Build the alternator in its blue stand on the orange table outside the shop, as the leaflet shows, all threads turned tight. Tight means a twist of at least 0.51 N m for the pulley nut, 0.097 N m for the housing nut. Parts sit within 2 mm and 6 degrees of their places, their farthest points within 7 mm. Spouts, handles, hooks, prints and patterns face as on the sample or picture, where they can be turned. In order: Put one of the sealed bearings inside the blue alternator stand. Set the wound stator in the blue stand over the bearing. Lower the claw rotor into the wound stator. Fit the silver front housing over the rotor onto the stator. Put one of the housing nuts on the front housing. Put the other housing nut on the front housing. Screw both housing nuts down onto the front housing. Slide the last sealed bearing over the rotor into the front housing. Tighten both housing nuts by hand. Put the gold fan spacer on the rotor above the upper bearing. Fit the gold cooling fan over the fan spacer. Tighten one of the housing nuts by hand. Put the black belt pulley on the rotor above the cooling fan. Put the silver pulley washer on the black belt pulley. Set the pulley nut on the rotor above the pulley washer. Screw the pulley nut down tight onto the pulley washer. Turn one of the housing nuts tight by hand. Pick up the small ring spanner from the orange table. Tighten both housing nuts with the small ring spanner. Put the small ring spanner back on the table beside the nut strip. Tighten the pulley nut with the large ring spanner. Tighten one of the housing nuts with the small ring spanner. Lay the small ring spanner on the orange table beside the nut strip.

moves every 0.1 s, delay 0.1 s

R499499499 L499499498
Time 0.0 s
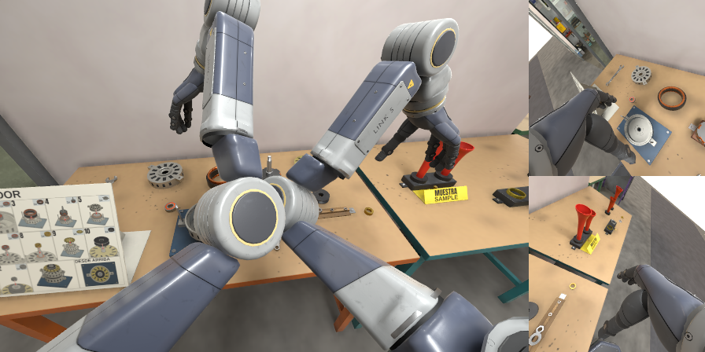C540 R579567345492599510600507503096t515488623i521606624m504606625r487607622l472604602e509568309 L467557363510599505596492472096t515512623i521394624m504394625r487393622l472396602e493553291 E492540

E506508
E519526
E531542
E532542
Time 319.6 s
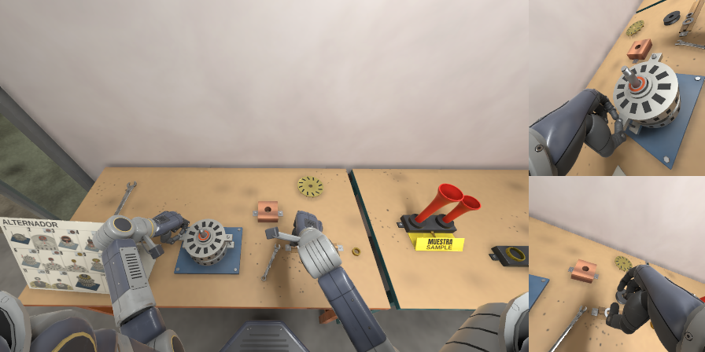C550 R524656322483598513526491596013t517527606i517567608m507543574r490540566l479539560e564632224 L428674327500600500445500416000t520464607i519444609m507455563r490457556l478459551e451635243 E500550

L503503496500518500500
L503503496499515500500
hold
hold
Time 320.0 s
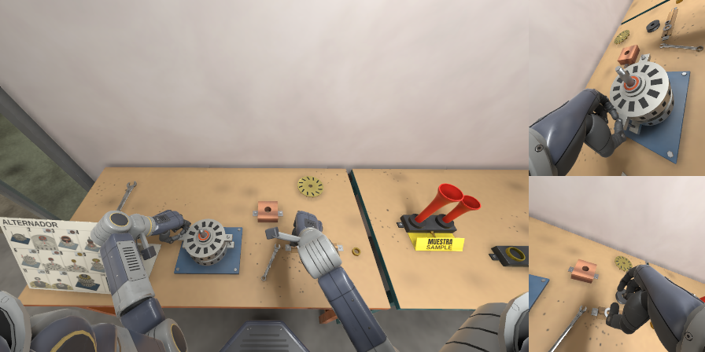C550 R524656322483598513526491596013t517527606i517567608m507543574r490540566l479539560e564632224 L428674327500600501432501427000t520464607i519444609m507455563r490457556l478459551e450635248 E500550

Lt498478484
hold
L502503496499509500500e501499510
L502503496499518500500
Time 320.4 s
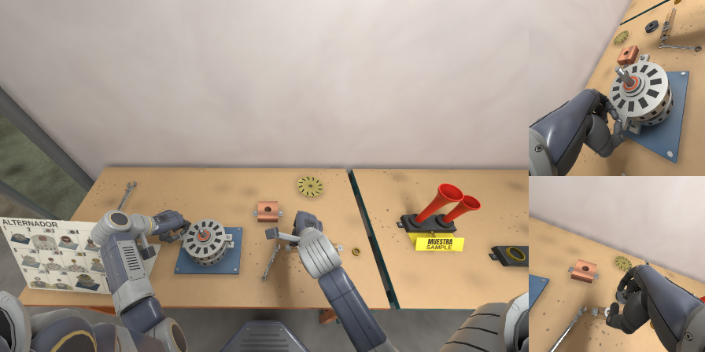C550 R524656322483598513526491596013t517527606i517567608m507543574r490540566l479539560e564632224 L428674327500600501430501428000t517464607i518444609m507455563r490457556l478459551e449635248 E500550

L502503496500515500500
hold
hold
hold
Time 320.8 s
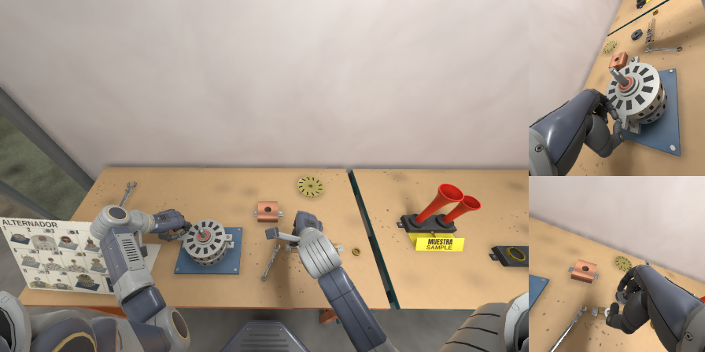C550 R524656322483598513526491596013t517527606i517567608m507543574r490540566l479539560e564632224 L428674327500600501420501440000t517464607i518444609m507455563r490457556l478459551e449634253 E500550

Rt500499504i499503505
Rt501489513i498514514
Rt501476517i498528516
Rt498469512i499531509
Rt499473504i500519502
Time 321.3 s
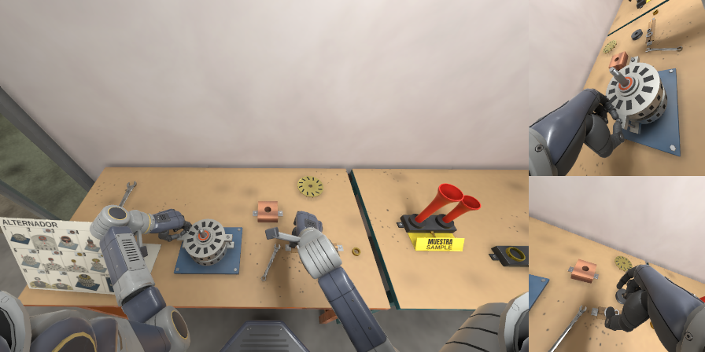C550 R524656322483598513526491596034t518515620i515584623m507543574r490540566l479539560e564632224 L428674327500600501420501440000t517464607i518444609m507455563r490457556l478459551e449634253 E500550

Rt498485499i501509498
Rt498494499
hold
hold
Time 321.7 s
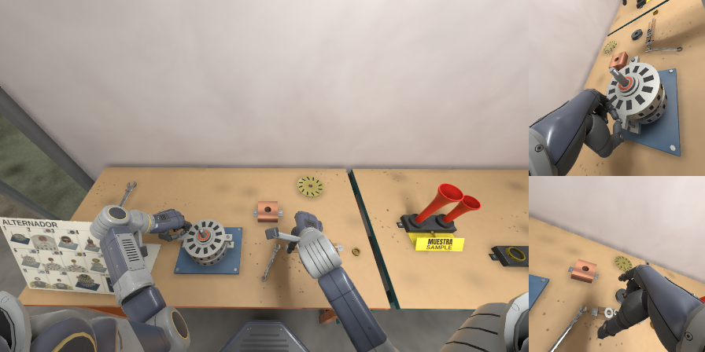C550 R524656322483598513526491596069t516488623i515602625m507543574r490540566l479539560e564632224 L428674327500600501420501440000t517464607i518444609m507455563r490457556l478459551e449634253 E500550

L500499499500500500500
hold
hold
Lt502479484i506523482
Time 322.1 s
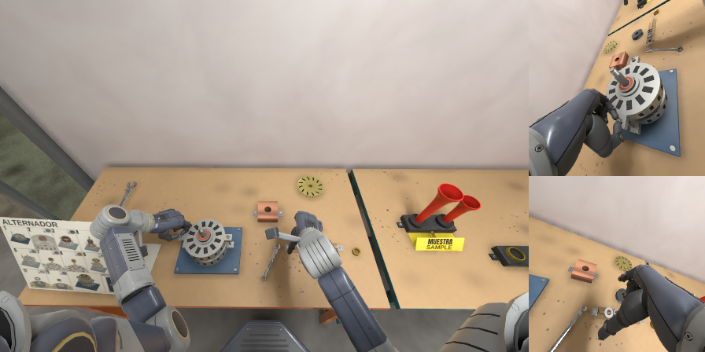C550 R524656322483598513526491596069t515488623i515601625m507543574r490540566l479539560e564632224 L428673327500600501421501439000t517464607i518444609m507455563r490457556l478459551e449634253 E500550

L500499499500500500500
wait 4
R505502499500502501500t500510501i500493500 L501501497500501500500t501488493i503513492
R511505498501505501500t500513501i500489500 L501503496499502501500t500500499i500501500
R518508497501507501500t500513501i500489500 Lt500502500i500499500
R522510497501508502500t500507499i499489500 L501503496t500503500i500497500
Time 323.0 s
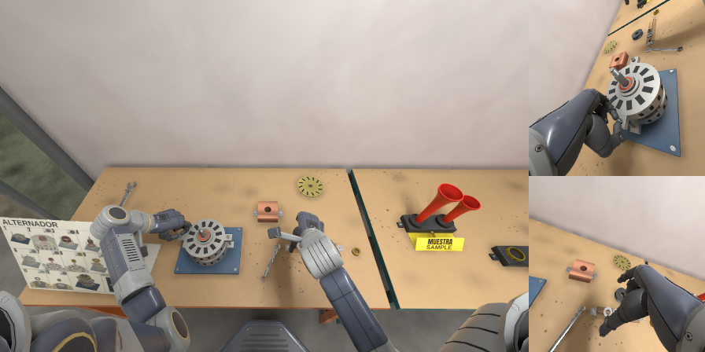C550 R526657322483597514530491595057t515496625i516594626m507543574r490540566l479539560e565632223 L428674327500600501420501440000t517464607i518444609m507455563r490457556l478459551e449634253 E500550

R525511497501510503500t500506499i500488500 Lt500504500i499496500
R527512497501511502500t500510500i500489500 L501501498500501500500t500507500i499491500m500501503r500501502l500501501
R527512497501511502500t500511500i500496500 Lt500513500i498482499m500501507r500504504l501503503
R527512497501510502500t500499500i500499500 L500498500500500500500t499515501i497476498m500502507r500501505l501502505
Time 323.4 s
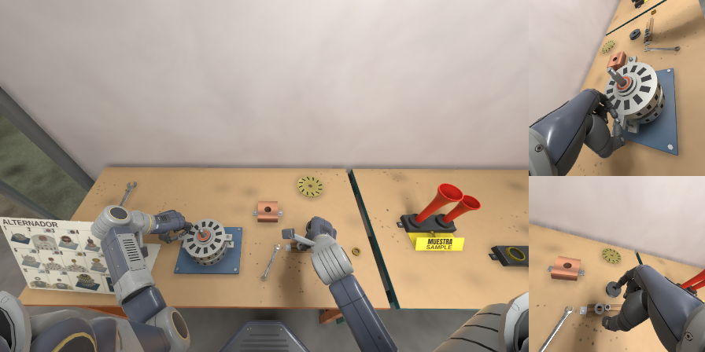C550 R537662321482597518543491590039t515507625i515579626m507543574r490540566l479539560e566629217 L428674326500600500420500441006t517469607i518440608m507455564r490457556l478459551e449634253 E500550

R528512497501510502500t500509499i501487498m500500499r500500499l500500499 L500490500i498479498m500500506r500501503
R528513497501511502500t500501500i500498500m500500501r500500501l501500500 L500481499t499505500i499491499m500500504r500499504l500500502
R527512497501511503500t500504500r500500501l500500501 L500477499501499500500i500503501m500500503r500499503l500500502
R527512497501511503500t500501500l500500501 L500477499501497499500t500500499i500507501r500499503
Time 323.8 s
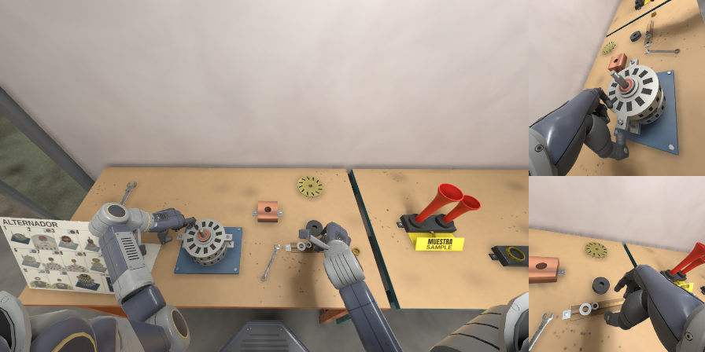C550 R548667321482596522557492582026t515516624i516571625m507543574r490540566l479539559e565628212 L428670326500600500420500441033t516484607i515415606m507457572r490459562l479461556e449634254 E500550

R527512497501511502500 L500477500503492498500r500500502l501500502
R527512497501510502500i500501500 L499477501505487497500
R527512497501510502500r500500499 L499477501507485496500i500501500r500501501l500500502
R527512497501511502500 L498476501507484497500
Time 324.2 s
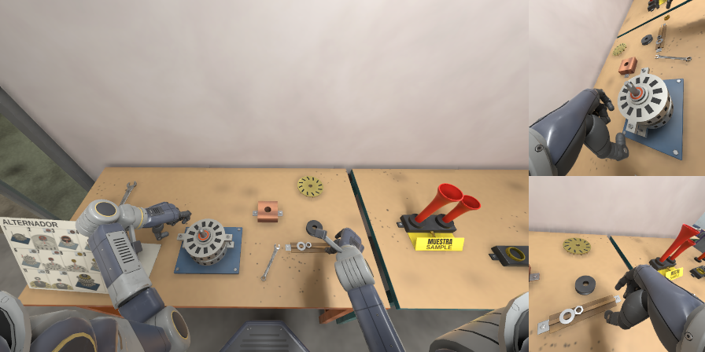C550 R560673320482595526570494571028t515516624i515576626m507543575r490540567l479539560e563627209 L428660327502600505427505432029t516484607i516421607m507457574r490458565l479461558e449634253 E500550

R527512497501511502500 L497476501507484497500r500501501
R526512497501511502500e497501502 L496477502507484496500
R524511497501511502500 L493477504507484496500
R523510497501511502500 L490476507506484497500
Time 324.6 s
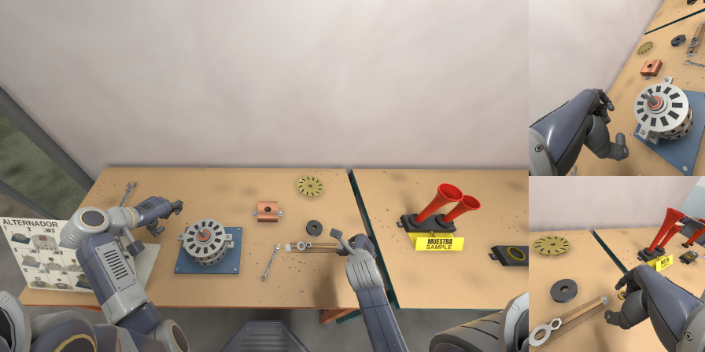C550 R572678319483594530581495559028t515516624i515577626m507543575r490540566l479539560e561627209 L427650329505599516446516418029t516484607i516422607m507457574r490460566l478461560e450635247 E500550

R521510498501511502500 L483474511507484497500
R519510498501510503500 L477473515507484497500
R517509498501510502500 L473473517507484497500
R517509497501509502500 L473474517507484497500
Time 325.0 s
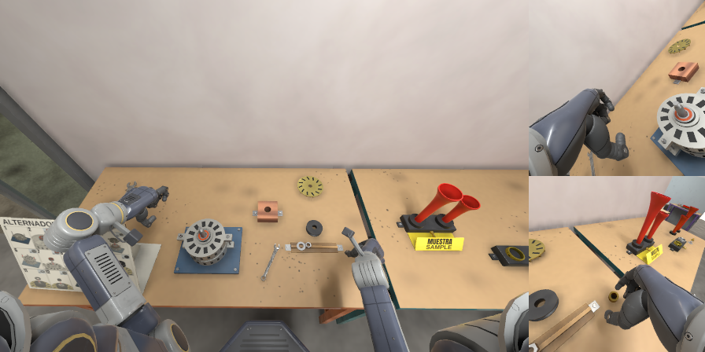C550 R581683319485593534589498545028t515516624i515577626m507543575r490540566l479539560e558628211 L420639334504596527468527409029t516484607i516422607m507457574r490460566l478461560e450635249 E500550

R517510498501506501500 L473474517507484497500
R517512498500504501500 L474476516506485497500
R511512498500503501500 L479481512505488498500
R504509498500503500500 L486487508504492499500
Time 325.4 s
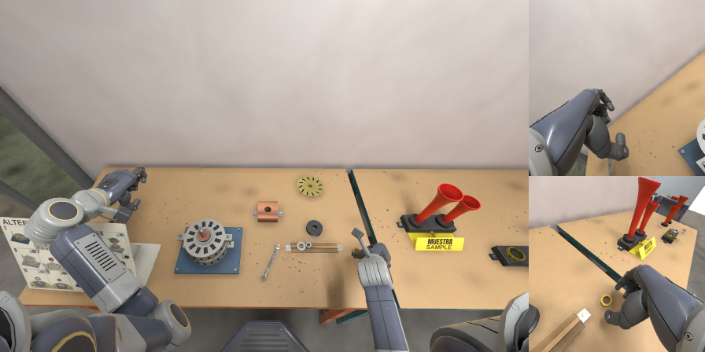C550 R588688318486592536593500536028t515516624i515577626m507543575r490540566l479539560e556629213 L408628342502593537491537407029t516484607i516422607m507457574r490460566l478461560e448633257 E500550

R500504499 L493493504502496499500
hold
R500500499
hold
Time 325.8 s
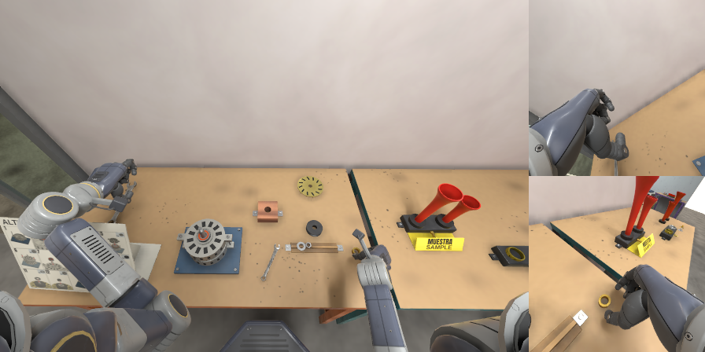C550 R589690318487592537594500534028t515516624i515577626m507543575r490540566l479539560e556630214 L404625345500592540499540408029t516484607i516422607m507457574r490460566l478461560e448632260 E500550

hold
hold
L501499499
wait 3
R499505506
R498512512501500501500
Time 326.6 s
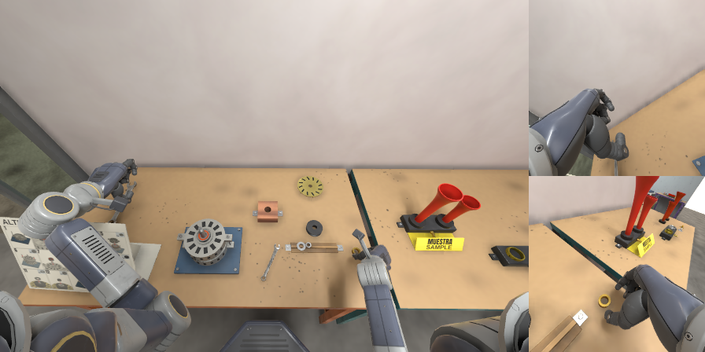C550 R589690318487592537594500534028t515516624i515577626m507543575r490540566l479539560e556630214 L404624345500592540499540408029t516484607i516422607m507457574r490460566l478461560e448633260 E500550

R498516511 L500499499
R499516506
R499513502
R500509499
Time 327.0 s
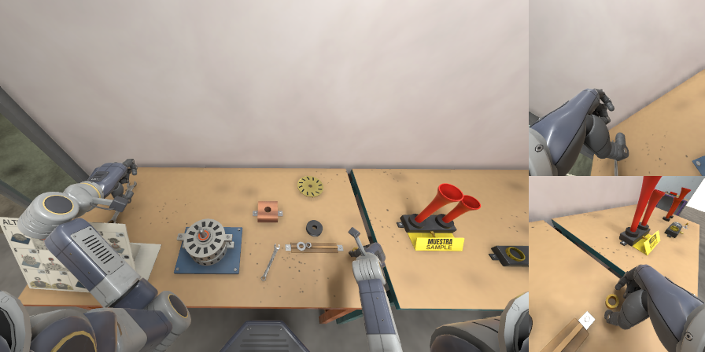C550 R589697323486592537594500534028t515516624i515577626m507543575r490540566l479539560e555631219 L404624345500592540499540408029t516484607i516422607m507457574r490460566l478461560e448633260 E500550

hold
R500501499
hold
hold
